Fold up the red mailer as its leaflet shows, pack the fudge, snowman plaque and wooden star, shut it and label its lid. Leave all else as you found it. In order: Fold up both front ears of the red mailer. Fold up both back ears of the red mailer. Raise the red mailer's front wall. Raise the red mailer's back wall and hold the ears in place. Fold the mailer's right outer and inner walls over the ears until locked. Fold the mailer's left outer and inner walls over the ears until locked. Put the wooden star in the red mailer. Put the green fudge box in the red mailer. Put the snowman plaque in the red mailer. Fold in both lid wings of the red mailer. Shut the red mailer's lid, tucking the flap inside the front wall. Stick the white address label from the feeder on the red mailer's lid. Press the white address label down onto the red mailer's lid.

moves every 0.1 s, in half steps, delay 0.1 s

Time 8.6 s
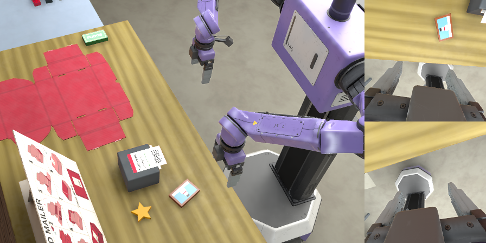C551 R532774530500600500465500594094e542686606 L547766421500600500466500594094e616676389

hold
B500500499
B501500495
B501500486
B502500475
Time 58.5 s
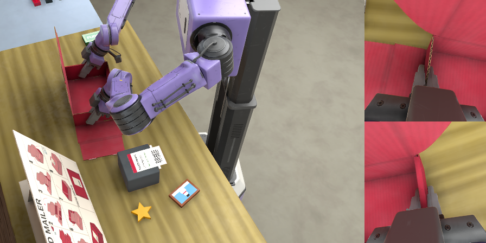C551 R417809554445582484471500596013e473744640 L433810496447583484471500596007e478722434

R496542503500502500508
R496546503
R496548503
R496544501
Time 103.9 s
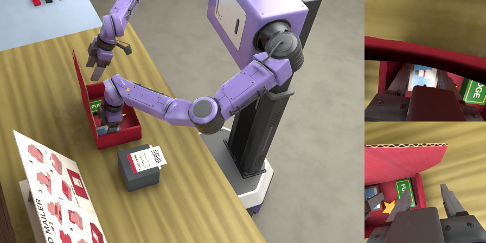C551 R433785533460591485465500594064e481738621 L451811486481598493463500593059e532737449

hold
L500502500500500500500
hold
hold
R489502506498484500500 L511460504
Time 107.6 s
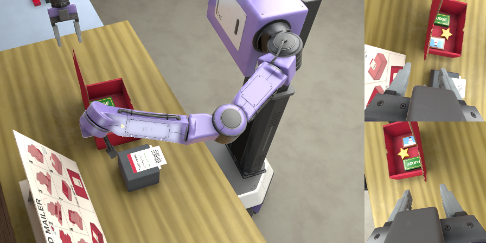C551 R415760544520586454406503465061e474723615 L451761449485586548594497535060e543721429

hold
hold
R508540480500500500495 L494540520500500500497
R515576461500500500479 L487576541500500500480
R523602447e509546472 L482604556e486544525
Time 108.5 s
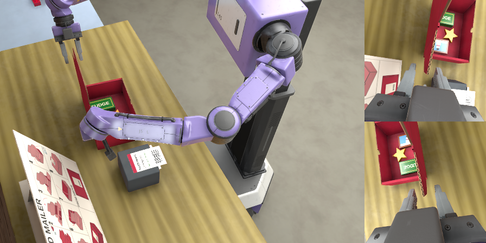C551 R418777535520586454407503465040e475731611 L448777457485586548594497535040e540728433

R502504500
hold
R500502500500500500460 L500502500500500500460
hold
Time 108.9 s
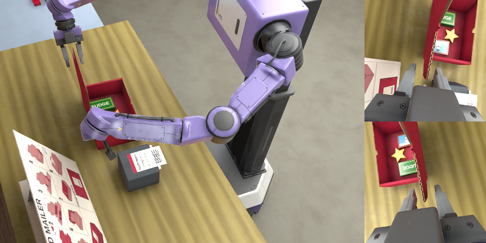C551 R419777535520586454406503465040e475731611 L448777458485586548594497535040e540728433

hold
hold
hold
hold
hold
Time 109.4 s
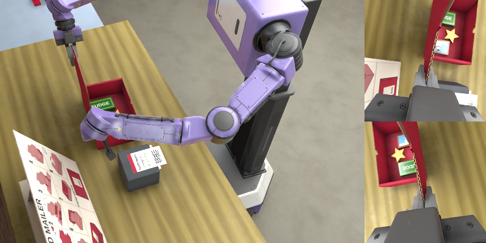C551 R419777535520586454406502465006e475731611 L448777458485586548594497535006e540728433

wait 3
R509500502500514502500 L509502502498484502500
R517500505499530504500 L516502507497468505500
R526500507498544509500 L525502512495456507500
R532500508498548509500e530512584 L527502515498452509500
R532502506496550509500 L527504515498450509500
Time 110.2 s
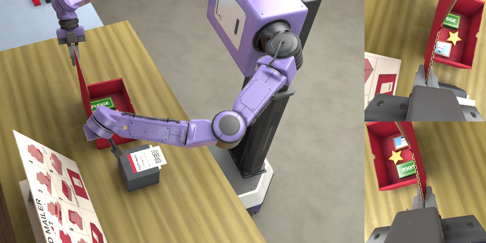C551 R420777535512587452403500476006e477732617 L449777458477587544588500547006e546729429

R529504503495550507500 L524506518500450508500e563502466
R529504501495550507500 L522506518500450508500e554504474
R530504498495550507500 L522506520500450508500e547504479
R530504496495550507500 L521504523500450508500e541500482
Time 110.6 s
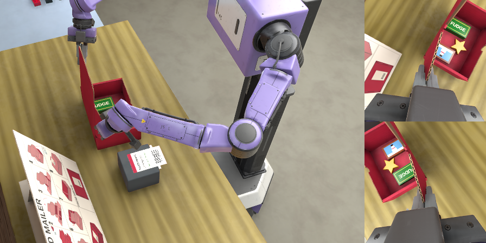C551 R425778537492585448400495507006e483733631 L454778461460585534570504571006e558729422

R529506494493550507500 L519506525500450510500e530502488
R529506492493550507500 L517506525500450510500
R529506490491550506500 L515508526500452510500
R528506489491548506500 L515508526502452510500
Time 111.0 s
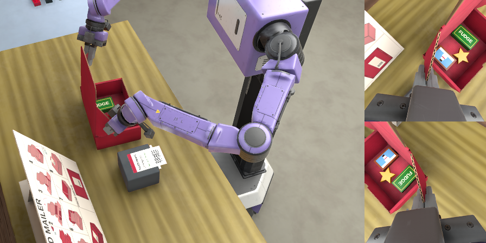C551 R430778536475583450406492534006e486733637 L457778464448583521547508588006e563730420

R526508489491548506500e511516504 L513508524502452512500
R524508487489548506500e510522498 L511508524504450511500
R524508485489550506500e508528490 L509508525504450511500
R522508486489550506500e505530483 L507508525504450511500
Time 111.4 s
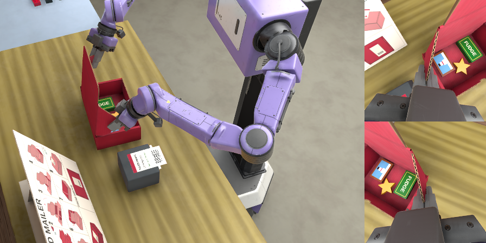C551 R434779535459579455419492558006e488736637 L459779468440579507522508597006e564732421

R521508484489550506500e503534475 L505508526504450511500
R519508484487548507500e505538471 L503510526505452513500
R519510482485548507500e508542466 L503510526505452515500
R519510482483548509500e509546464 L502512524505452517500e482548536
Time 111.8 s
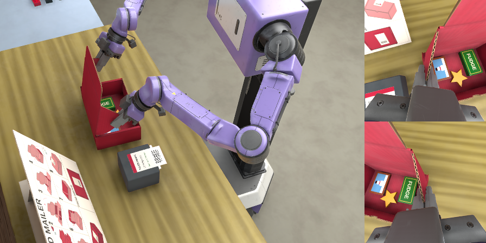C551 R437780532446575463438494578006e488741633 L460780472435575492495506600006e561737425

R519512482484546511500e513548461 L502514524504454522500
R519516484481542518500 L504518524503458526500
R520520488480538522500 L506522521500462531500
R519526492479526530500 L509526517496474535500
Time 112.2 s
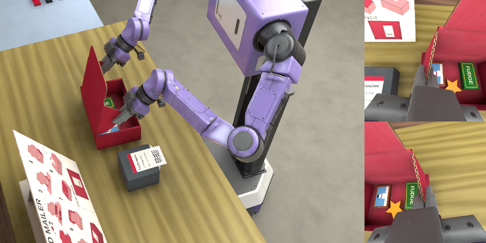C551 R440782530433568471459499591006e491749628 L461782476430568477470501595006e559745430

R519526494482514536500e492492500 L512530512491486538500
R522526490484500536500e444430494 L513528516489498537500e495492495
R516526497489494530500e405374479 L512526510486504531500e461440477
R510526500493492526500e396350455 L510524508486508525500e426398473
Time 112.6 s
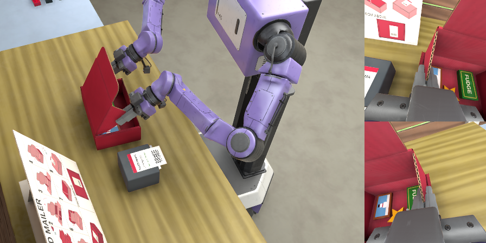C551 R444785528419551471467502594006e486743627 L463785478421552468462498592006e559747431

R502526512496492523500e406346432 L506524499487510519500e409376481
R495518517499492518500e433372435 L504518491488508514500e421392492
R493510516e459414455 L502510489492506510500e449426497
hold
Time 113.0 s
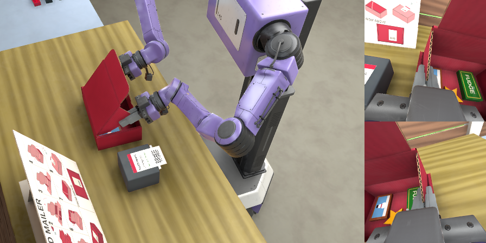C551 R445788530415540467464500593006e474723618 L464789479414540468465500594006e547731429

hold
hold
hold
R496502501500502500514
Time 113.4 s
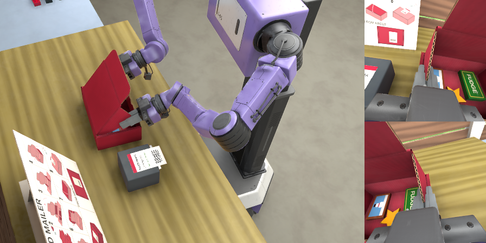C551 R444789530414539466463499593006e473721617 L464789478414539468466501594006e546729429

hold
R498502500
hold
R509502504502500498500
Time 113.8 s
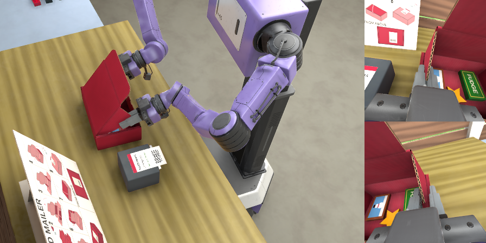C551 R444789531414539467464499593020e473721617 L464789478414539468466501594006e546729429

R546500518506500487500
R576496538511500473500
R571480572515500463500
R542462592519498460505
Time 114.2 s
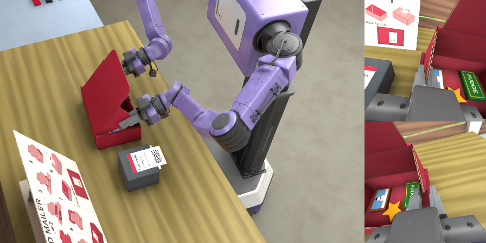C551 R453788535419549469463499593020e474719622 L464789478414539468466501594006e546729429

R507442578525488469500
R486434545528476478505
R474428515530464488500
R470426502531460492505
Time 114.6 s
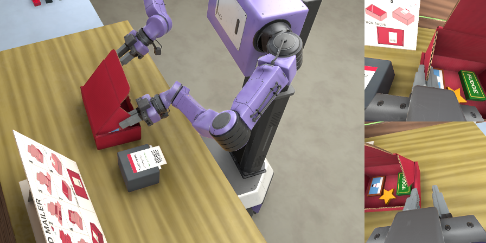C551 R452778545430565470454492588030e479706636 L464789478414539468466501594006e546729429

R467424498531460494500
R467426496533460494505
R468428492533460494500
R470430483533458494507e510446500
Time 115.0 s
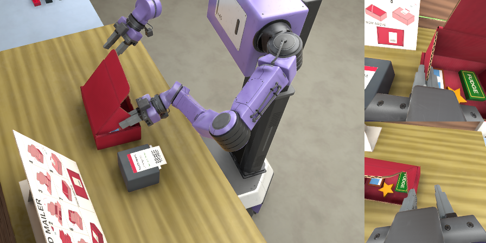C551 R447766545440573467436480574040e483695640 L464789478414539468466501594006e546729429

R473434475532458496500
R475438466532458496507
R478442457532458496500
R480446449533458494507
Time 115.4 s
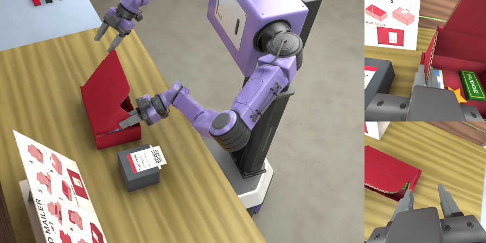C551 R443756540449580468421470553054e483687637 L464789478414539468466501594006e546729429

R487452441533458494500
R494460434531460494506
R503470428531460494500e478466415
R509476421531460494506e476476407
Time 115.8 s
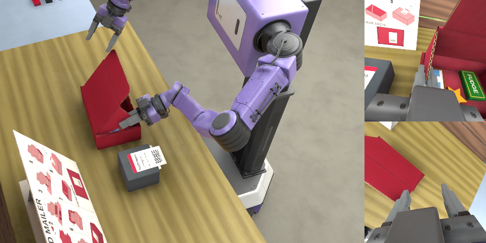C551 R441749531458587472410466528067e480679625 L464789478414539468466501594006e546729429

R517484415531458494500
R520490411532458496506
R524496410532458496500
R528500409532458496500
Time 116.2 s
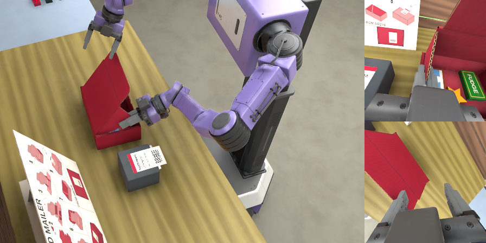C551 R444747517466592480406466501079e476676608 L464789478414539468466501594006e546729429

R533514414531460494500e495506387
R539528425529460492500e497518397
R544544451526464485500e494530424
R545558477522468477500e490540449
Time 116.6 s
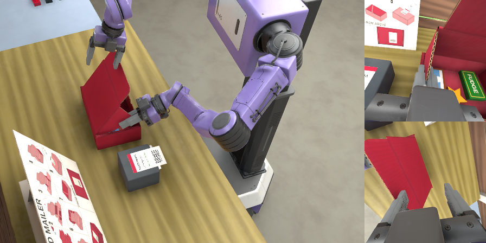C551 R449749506472595488407470478079e476677595 L464789478414539468466501594006e546729429

R540574498520478466500
R532590506518488458500
R517600505516496456500
R505598503515500461489
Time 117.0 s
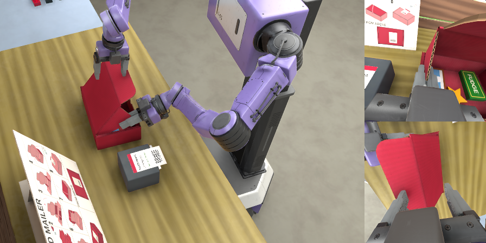C551 R456761505495600498407495464079e474686585 L464789478413539468466501594006e546729429

R502580502509502472500
R503560504504502487483
R500542502496502511500e496512509
R494532499489502530491e497492525
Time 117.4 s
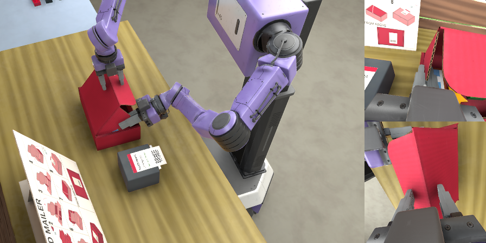C551 R456770505507600502407507464052e473693581 L464789477413538468466501594006e546729429

R487522498484502544500e496482533
R487520498481502548490
R485516497481500548490
R485514497481500548490
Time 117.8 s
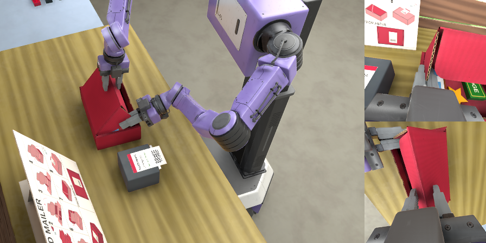C551 R454772504482598493408481465034e473689586 L464789478413539468466501594006e546729429

R483512497481500548490
R485512497481500548490e505478505
R483508497481500548490e506484497
R487508498482500544492e504492491
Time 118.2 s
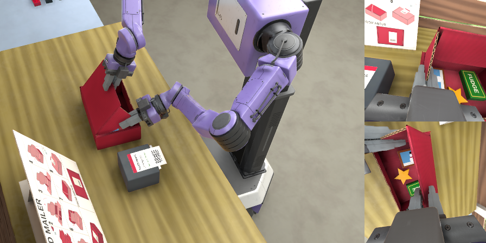C551 R452772503457589484417454468016e474685586 L464789478413539468466501594006e546729429

R489508498488500531500
R496510501493500516497
hold
R498510500
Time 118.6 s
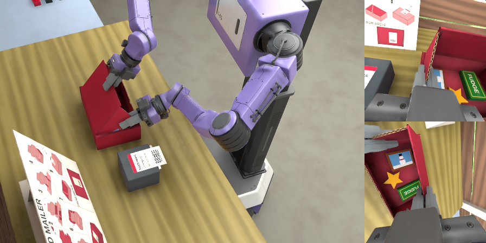C551 R451772503446581479424442471008e474684586 L464789478413538468466501594006e546729429

hold
L500500500500500498514
hold
R496504501
R498502500 L524506510504500489500
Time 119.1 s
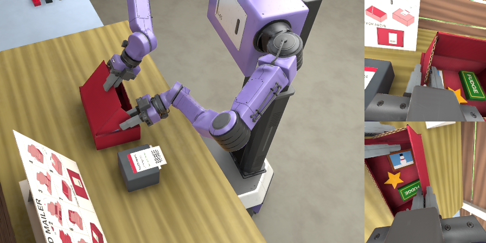C551 R451773503446581479424442471007e474684585 L464788478413538468466501594020e546729429

R498500502498502502512 L559504523508500478500
R512516508497502507500 L589490510512500465500
R532544516494500513517 L599472473515498459500
R551574523493500518500e497534474 L584466450505502462500
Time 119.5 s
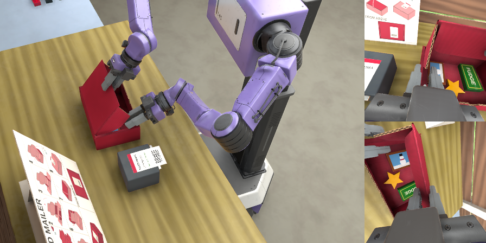C551 R452773503444580479425441472033e475684585 L473788480418549470466501594020e550726425

R558594526492500522507e495554464 L564476449489508472503
R551590521 L544494463470514483500
R538570517498500500500 L531506472461518489500
R525544512503500485500 L528510476458520492500
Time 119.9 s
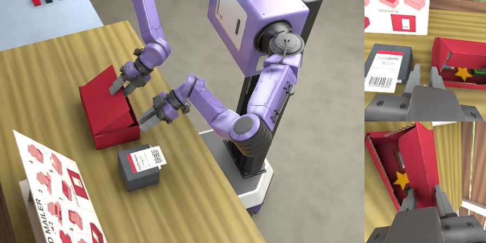C551 R460785507436573476431432474041e474692580 L483784472425559470471512595023e558720419

R518524509509500474504 L528508478456520492500
R516512507512500469500 L529508480456520494500
R513506506514500467509 L529508480456520494503
R513506504512500467500 L529508480456520494500
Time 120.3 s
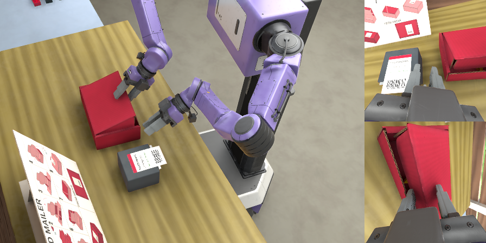C551 R463789508446582480424442471055e474691581 L487785469424554465482535592025e559719419

R513510504511500470509 L528508478456520494500
R513516504509500472500 L529508480456520494500e511500494
R513518504509500474500 L529508480456520494503e506496497
R513522506511500470500e494520509 L529508480456520494500e496486499
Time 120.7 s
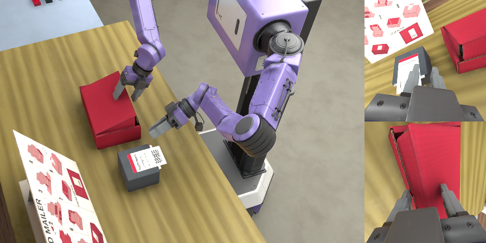C551 R465790509460590485416457468064e473691583 L492786466421548462494556583029e560719418

R511526504514500465500e492528510 L527508481456520494500e480478504
R509530504515500461500 L527508481456520494500e472470505
R504532501513500463500 L527508481456520494500e467468508
R500530502512500467500 L527506481458520492500e464468515
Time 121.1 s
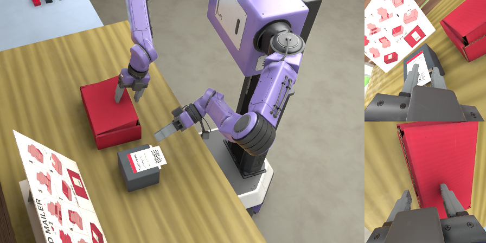C551 R467793509474596490410473466064e472694584 L496787463419542460503572569029e558716419

R498526500511500471500 L527508481458520492504e463472517
R498520500508500478500 L527508481458520492500e461470518
L527508481456520494500e455476523
L527508483456520494500e454478525
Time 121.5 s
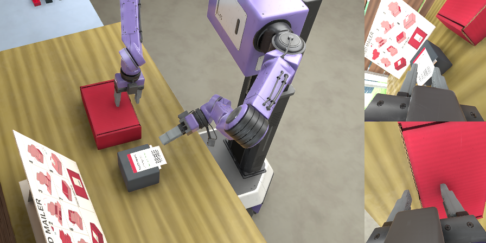C551 R467797509492600497407491465064e472700583 L501788460415535461514587547033e551710422

L527508483456520494500e454482527
L527508483456520494500e457488529
L527508481456520494503e459490528
L522508486464516495500e468494522
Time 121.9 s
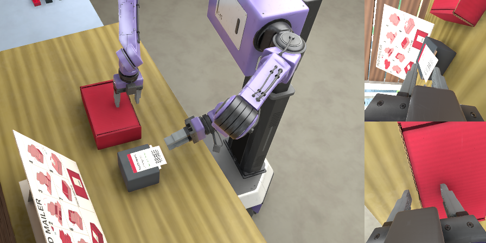C551 R467797509493600497407493465064e472700583 L505789457412529463521595523033e543708426

Le481500516
hold
hold
hold
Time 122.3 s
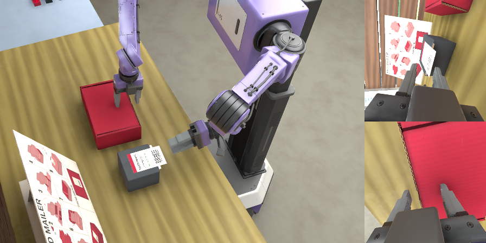C551 R467797509493600497407492465064e472700583 L508789456410526464524597510036e541708428

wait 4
L498504498
hold
hold
hold
R482470503500500500493 L484522489500504500497e470492524
R463436507500500502474 L468536482500508500500e448494548
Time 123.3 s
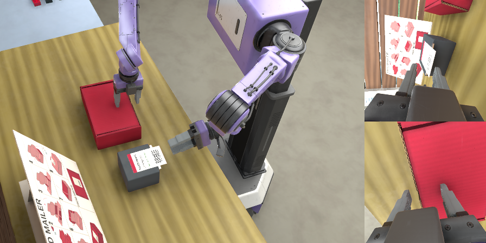C551 R467797509493600497407493465062e472700583 L507790456410526464524597510033e540708429

R424418516 L451538477500508500495e431482566
R393428524499500504481 L447524479e437476567
R369444531497500507500 L461510485e456476549
R360454533497500507481 L478504492500500498472
